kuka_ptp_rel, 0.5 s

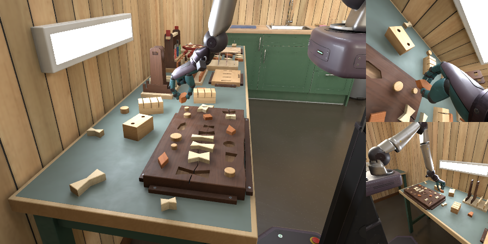R joints 11 57 -4 111 4 -27 -17, 531 -130 99, 0 -24 -97, 100 -4 1, 19, tips 15 30 123, 24 64 125, 6 65 125, -10 43 56, -22 42 51. Torso joints 889. Base. Camera 354 763 429, 18 -88 -43, -98 -19 -1

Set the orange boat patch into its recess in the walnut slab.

PTP_REL {A1 -20.65, A2 1.38, A3 -2.69, A4 2.18, A5 24.30, A6 -1.56, A7 -1.62}
GRIP(4.5)
